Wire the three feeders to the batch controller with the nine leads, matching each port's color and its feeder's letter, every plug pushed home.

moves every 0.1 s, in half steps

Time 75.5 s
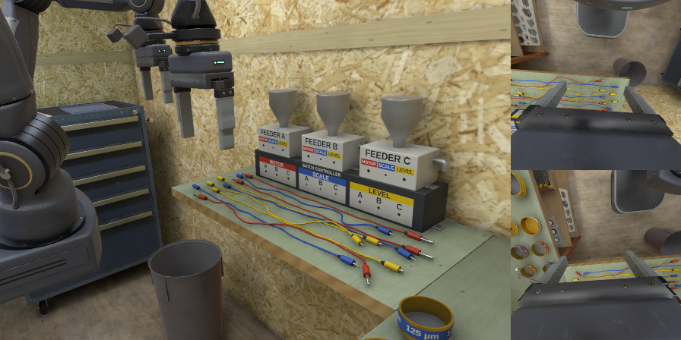C517 R478526390500600500440500580110e403448378 L437519483500600500440500580110e361448498

R498498500 L496498501
B502497500
B506489500
B512478500
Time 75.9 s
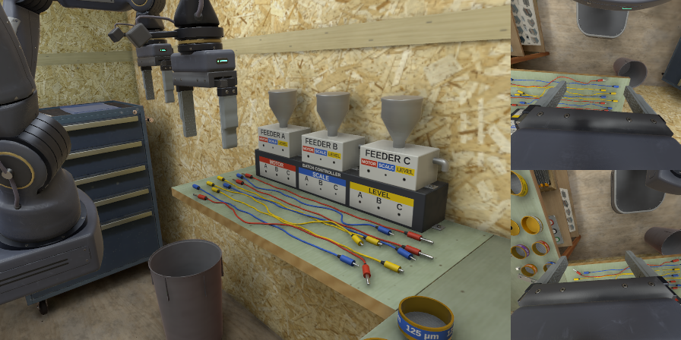C517 R480525390500600500440500580110e404448378 L439518482500600500440500580110e362448497

B518467500
B524458500
B528450500
B531445500
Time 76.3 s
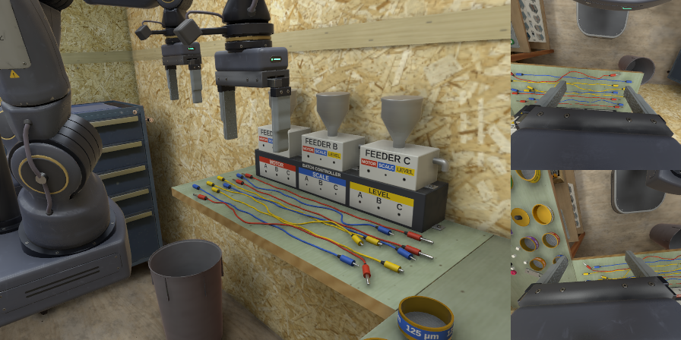C517 R499525381500600500440500580110e421448370 L458519474500600500440500580110e379448489

L500500498 B533442500
B534441500
B533442500
B531444500
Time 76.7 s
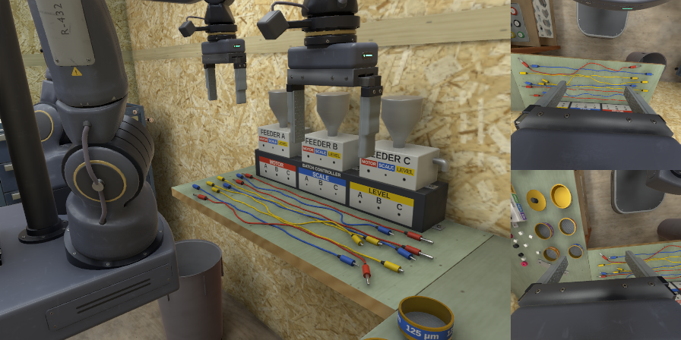C517 R525525370500600500440500580110e447448359 L484519463500600500440500580110e404448479

B528450500
B523460500
B518469500
B511479500
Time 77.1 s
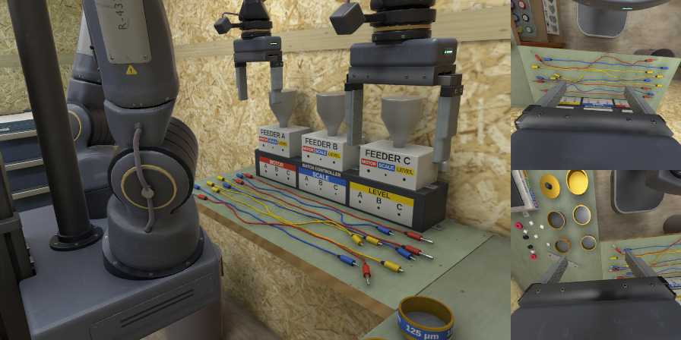C517 R541526363499600500440500580110e465448351 L500519456500600500440500580110e422448471

B505490500
hold
R494498501
hold
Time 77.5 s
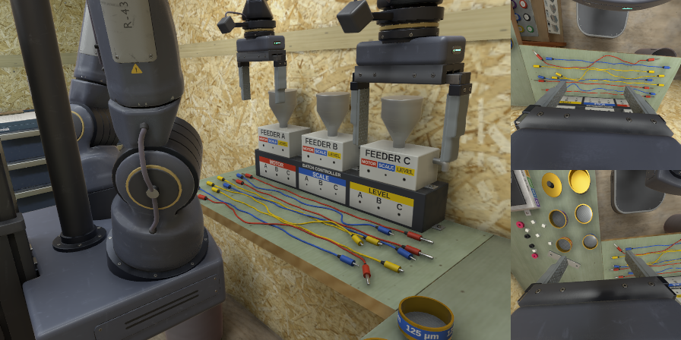C517 R542525362500600500440500580110e467448350 L501519455500600500440500580110e425448469

hold
hold
hold
hold
R496500501 L496502501
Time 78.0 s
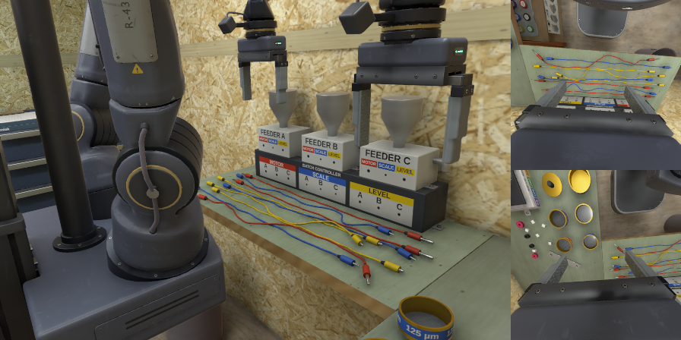C517 R542526362500600500440500580110e467448350 L501519455500600500440500580110e425448469

R498510500e500512500 L498512500e500512500
R498526500e500528500 L498526500e500528500
R498540500e500542500 L496540501e500542500
R496550501e502546500 L496550501e500546500
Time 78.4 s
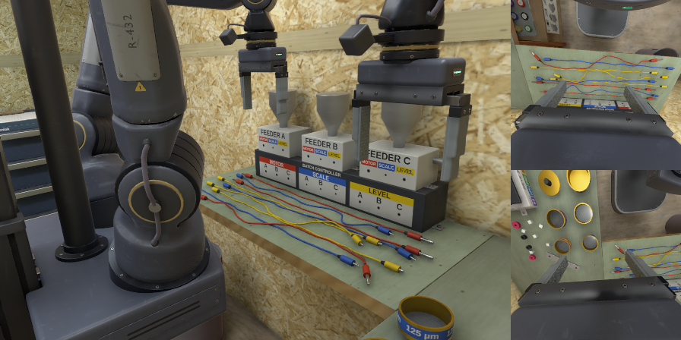C517 R542532362500600500440500580110e468452350 L501525455500600500440500580110e425453469

R496552499e502544500 L496552501e502546500
R496548499e502544500 L498548500e502544500
R498542500e500542500 L498542500e500542500
R498540500e500544500 L498540500e500544500
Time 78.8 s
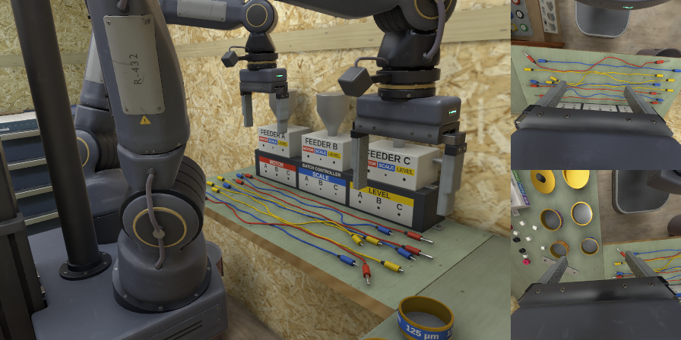C517 R542542362500600500440500580110e468461350 L502535455500600500440500580110e426462469

R498542500e500544500 L496542499e500544500
R496544501e500544500 L496544499e500544500
R496540501e500542500 L498542500e500542500
R498538500e498542500 L498538500e500542500
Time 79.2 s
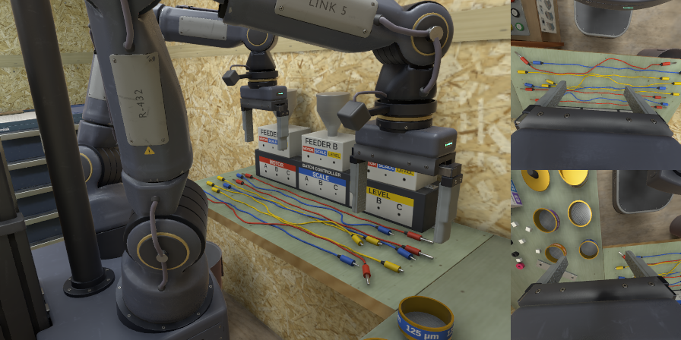C517 R542551362500600500440500580110e468470350 L501544455500600500440500580110e426471469

R498538500e498544500 L498538500e500544500
R498530500e496544501 L498530500e498544500
R496516499e496530499 L496518501e498530500
L496504501
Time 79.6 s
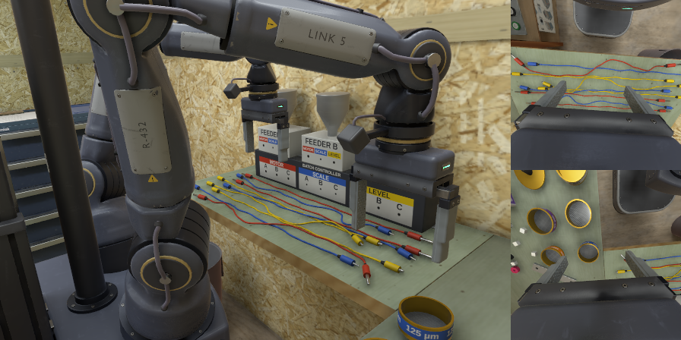C517 R542556362499600500440500580110e467479350 L501550455500600500440500580110e425479469

hold
R498500500
hold
R498500500500500500460
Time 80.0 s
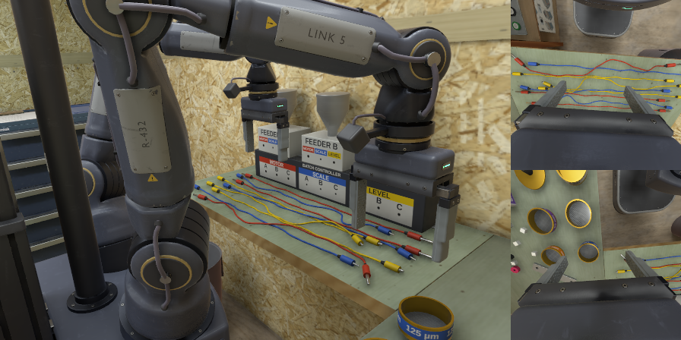C517 R542556362500600500440500580110e467478350 L501550455500600500440500580110e425479469

R504502509500506498460
R513506524499514496460
R523512536498522492460
R529516545500532490460
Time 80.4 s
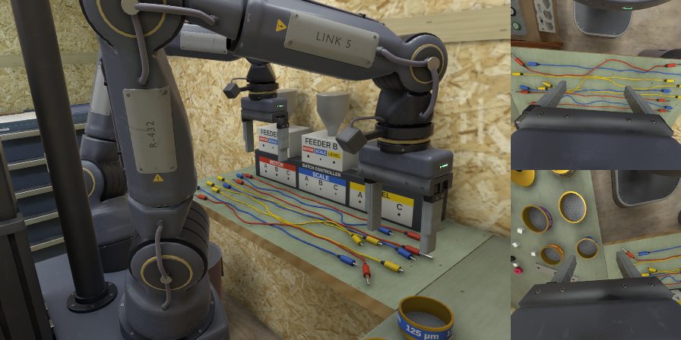C517 R546558367503600499450502586070e470479350 L501550455500600500440500580110e425479469

R532516549500538488460
R532514549497540486460
R532516549497540486464
R532516551499540486500
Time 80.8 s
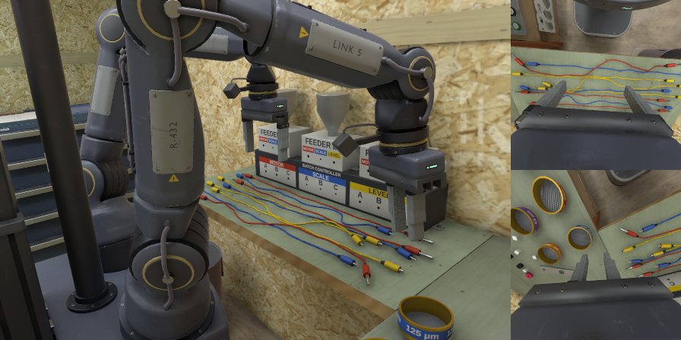C517 R553562377511599495476507597022e477479350 L501550455500600500440500580110e425479469

R532516549499540486500
R534514548499540486500
R532516547500540488500
R532516549500540488500
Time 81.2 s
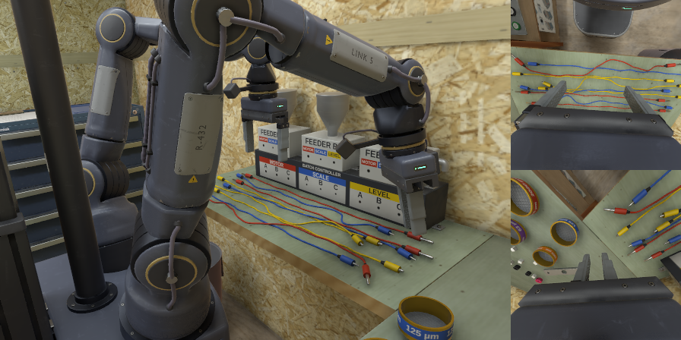C517 R560566387518598490505509599022e486481352 L501550455500600500440500580110e425479469

R532516549499540486500
R532514547497540486500
R532514547497540486500
R532516547499540486500
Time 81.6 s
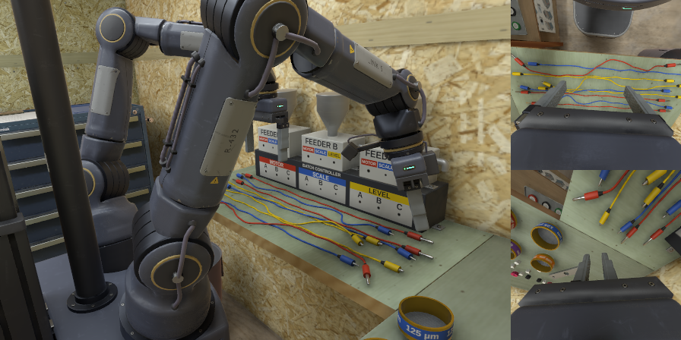C517 R567569397523596483533509594022e498484358 L501550455500600500440500580110e425479469

R529516545500540488500
R529518545500540488500
R529522545499540486500
R529528543497540486500
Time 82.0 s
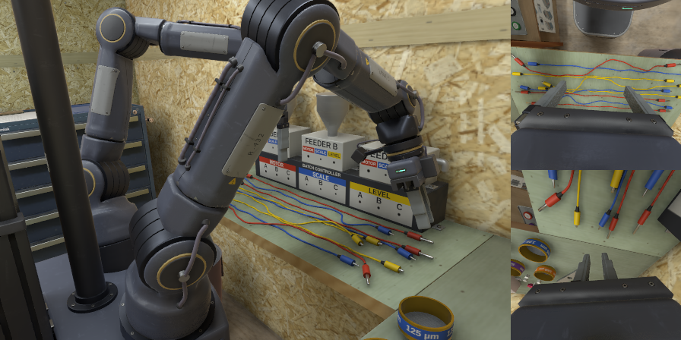C517 R574574406526593475559506581022e508488367 L501550455500600500440500580110e425479469

R523534536497540486500
R518542529499540486500
R512544518500532490500e533528534
R506544509501520494500
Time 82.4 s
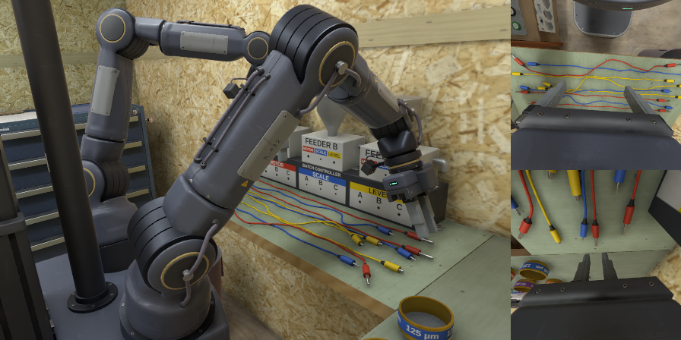C517 R578582411525591467577501563022e516493377 L501550455500600500440500580110e425479469

R500532502499510496500
hold
hold
R498498500
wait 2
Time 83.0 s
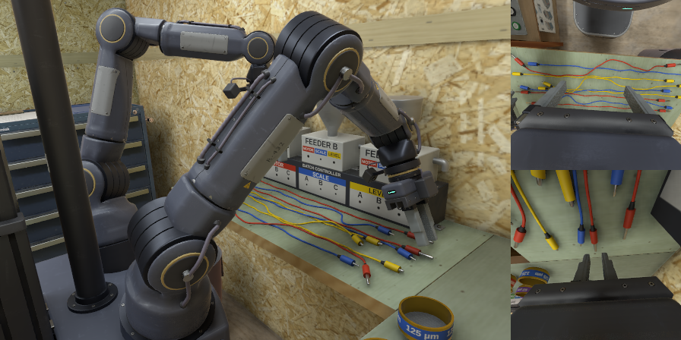C517 R578586412526591466579501561022e518495378 L501550455500600500440500580110e425479469

hold
R496496499
hold
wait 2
R498504500500500500491
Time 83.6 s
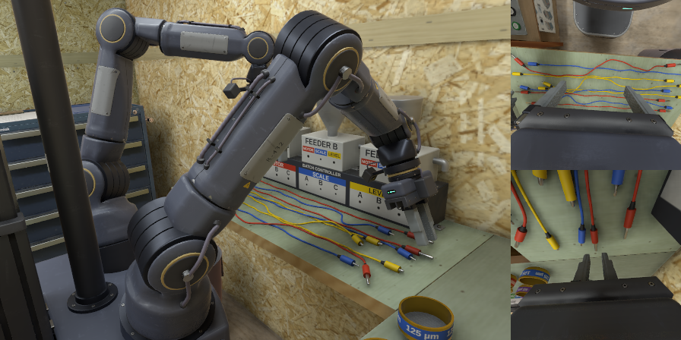C517 R578585411526591466579500561022e518495378 L501550455500600500440500580110e425479469

R498510500
R500514500
R500512500
R500512498
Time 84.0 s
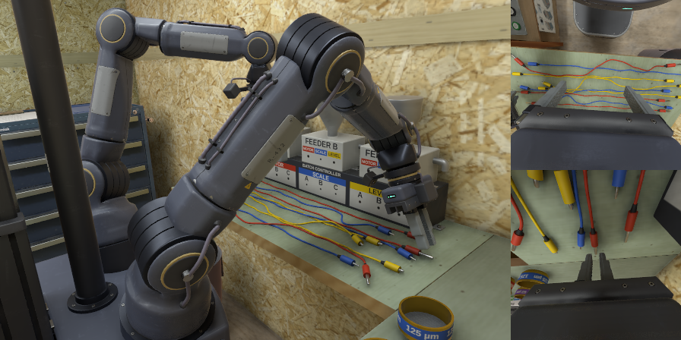C517 R578588411526591466579501561013e519496379 L501550455500600500440500580110e425479469

R498512498502498498500
R498512498
R498512500
R498516500
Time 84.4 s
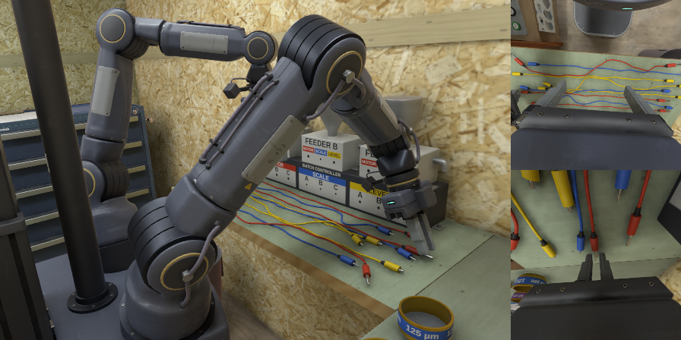C517 R578591411527591467578499562013e520497379 L501550455500600500440500580110e425479469

R498518500
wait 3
R498500500500500500488
hold
hold
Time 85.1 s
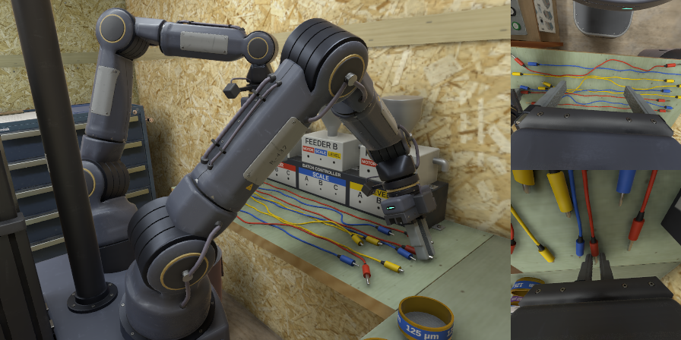C517 R578593411527591467578500562013e521497380 L501550455500600500440500580110e425479469

hold
hold
R500500500
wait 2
R502488500
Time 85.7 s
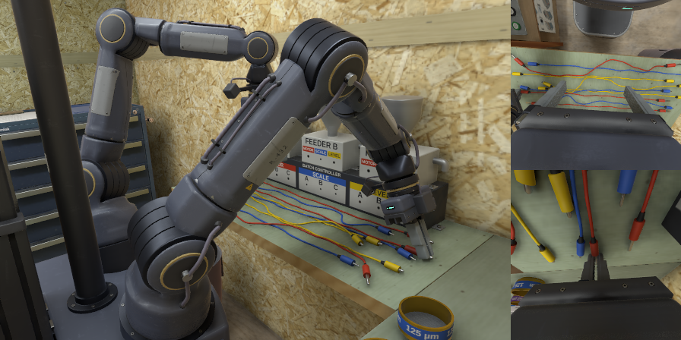C517 R578593411526591467578500562005e521497380 L501550455500600500440500580110e425479469

R504478501
R511478504
R515490505
R513510504
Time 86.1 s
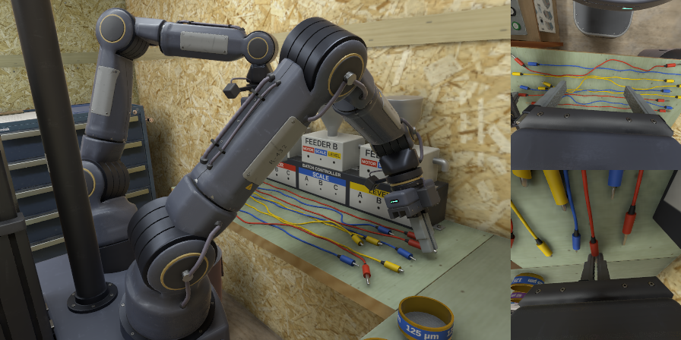C517 R580590412526591467578500562005e520497380 L501550455500600500440500580110e425479469

R507520503500500500500
R502516500
R498504500500500500517
hold
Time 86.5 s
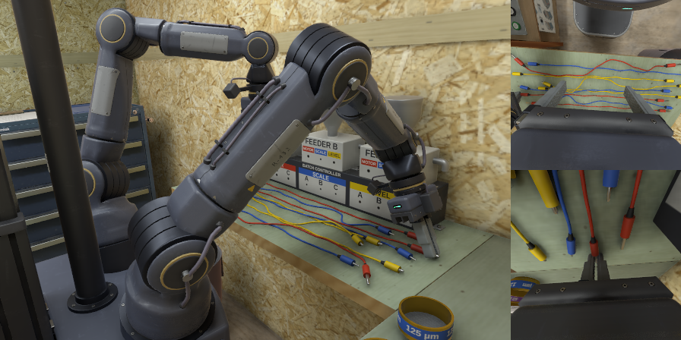C517 R581593412526591467579500562005e522499381 L501550455500600500440500580110e425479469

hold
hold
hold
hold
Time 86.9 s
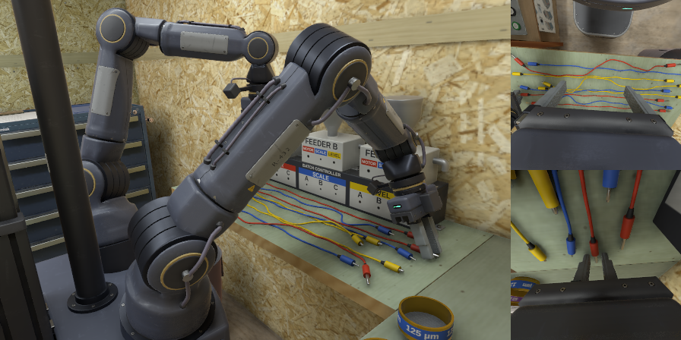C517 R581593412526591467578500562021e522499381 L501550455500600500440500580110e425479469

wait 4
R498496498
R498484500
R496470503
R489466514
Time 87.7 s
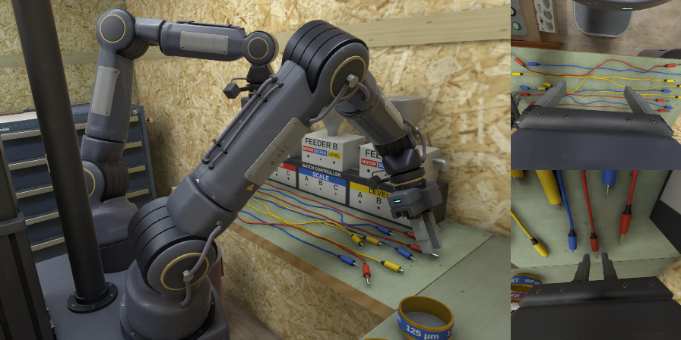C517 R581590413526591467578500562022e521498381 L501550455500600500440500580110e425479469

R480474524
R475482529
R477490527
R483496518e503502505
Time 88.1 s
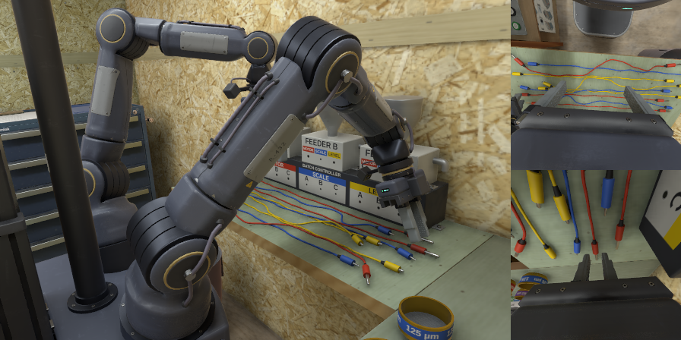C517 R577587418526591467578500562022e519496382 L501550455500600500440500580110e425479469

R493498505
hold
R498498500
R498500500
R498504500
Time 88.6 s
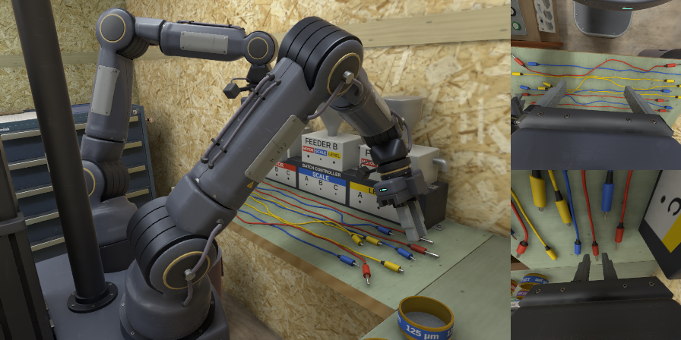C517 R576587419526591467578500562022e520497382 L501550455500600500440500580110e425479469

R500510500
R500514500
R498514500
R498514498
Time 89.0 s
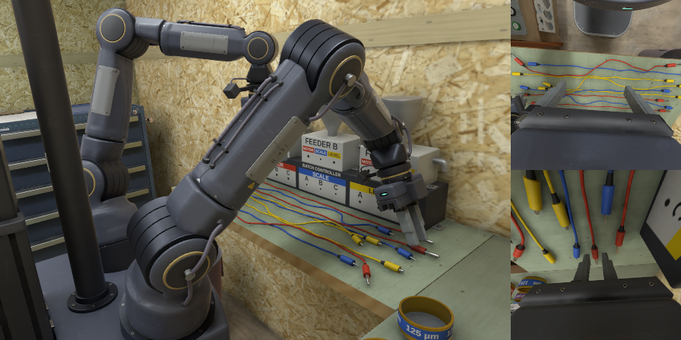C517 R577590419526591467579500562022e521498383 L501550455500600500440500580110e425479469

R498514498
R498516500
R498514500
R498508500
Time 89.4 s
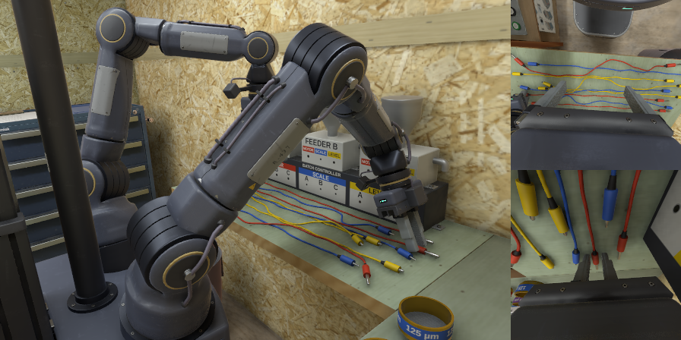C517 R577593419526591467578500562022e522499384 L501550455500600500440500580110e425479469

hold
hold
R498500500500500500479
hold
hold
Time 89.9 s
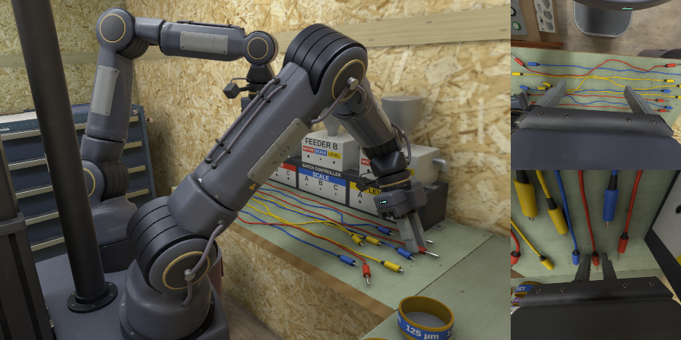C517 R577593419526591467579500562013e522499384 L501550455500600500440500580110e425479469

R498500500
hold
hold
R496482501 L486502513502496500500
R495458503500498500500 L471506530504488499500
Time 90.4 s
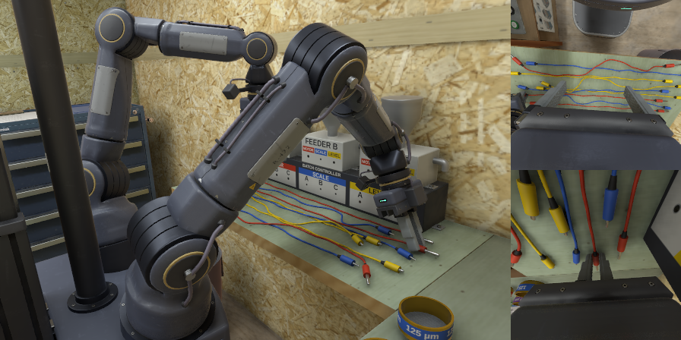C517 R576591419526591467578500562012e521499384 L500550457500600501438499579110e424479470

R485428515500494500500 L455508550506478499500
R473408530500488500500 L445510562508470500500
R462406544500478500500 L442512567510464500500
R455412552500470500500 L442514569512462500500
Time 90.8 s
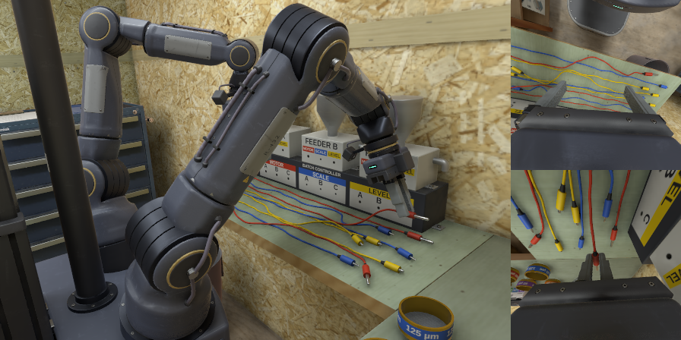C517 R571574426530591470571500571012e515493382 L489553469499600507422495563110e415478472

R441436565500464500500e475482497 L442512567512460500500
R432458577500460500500 L442512567512460500500
R427482584500460500500 L442512567512460500500
R424496588500458500500 L440514569512460500500
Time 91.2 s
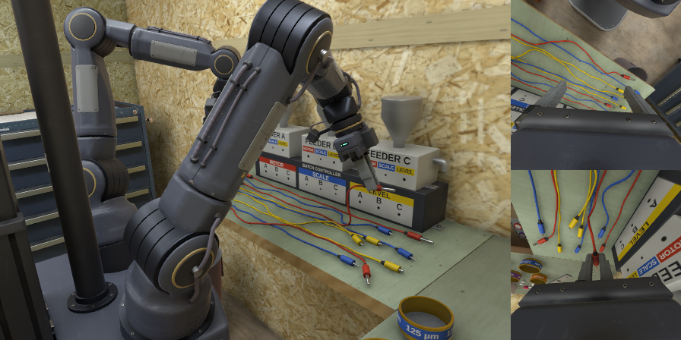C517 R557566441537591480548500587012e510489383 L478556483497599515408491538110e405477475

R422504589500458500500 L440512569512460500500
R423504585500458500500 L442512567512462500500
R423504587500458500500 L441512565512460500500
R422504589502458500500e500508541 L439512565512460500500
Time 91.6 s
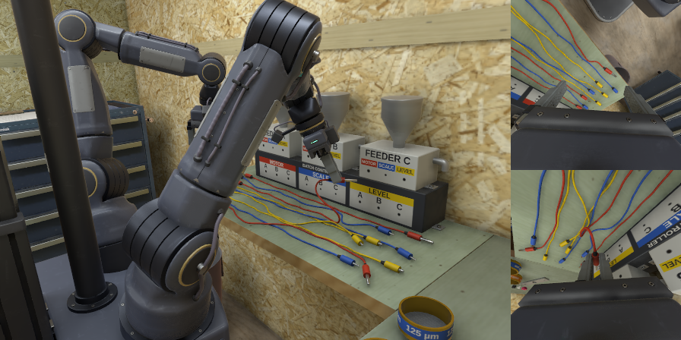C517 R542568459542591491520501598012e508489390 L466558497492597521401490510110e397478477

R422504589502458500500e500512543 L440512567512460500500
R421504585500458500500 L441512565512460500500
R421504587500458500500 L441514565512460500500
R421504587500458500500 L441512565512460500500
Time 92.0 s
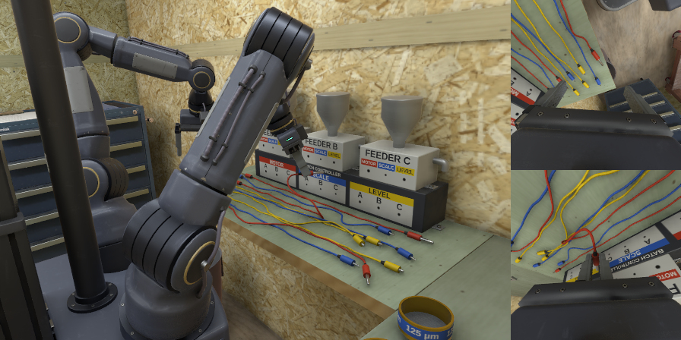C517 R526569478542591504491501600012e507492400 L454561511486596526402491481110e391479478

R421504587502458500500 L439512565512460500500
R421504585502460502500e490520555 L441510563512460500500
R423504585500460502500e491524557 L443510562512462500500
R427508586500458500500e489528559 L443512562512462500500
